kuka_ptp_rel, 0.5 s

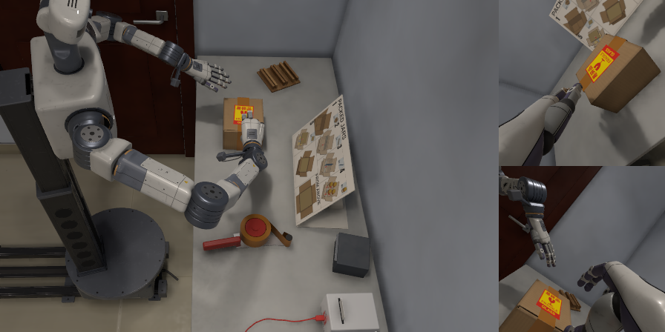R joints 81 44 -112 89 24 29 50, 566 -46 232, 19 64 -74, 21 71 67, 62, tips 15 8 125, 24 85 126, 6 85 126, -10 40 66, -21 39 60. L joints 24 54 -43 127 22 -78 34, 476 248 175, 8 26 -96, -96 28 -1, 27, tips 55 -104 74, 26 -138 102, 4 -154 102, -17 -145 98, -40 -123 85. Torso joints 809. Base. Camera 172 -1073 1550, 22 54 -81, 95 -29 7

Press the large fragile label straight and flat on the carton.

R: PTP_REL {A1 -0.01, A2 0.01, A3 -0.03, A4 -0.17, A5 -0.01, A6 0.20, A7 0.05}
R: GRIP(62.4)
L: PTP_REL {A1 -5.37, A2 17.43, A3 8.66, A4 2.83, A5 12.17, A6 10.72, A7 -0.43}
L: GRIP(29.8)
L: SET_index({index_x 0.4, index_y -2.8, index_z -2.1})
L: SET_middle({middle_x 0.2, middle_y -0.5, middle_z -1.3})
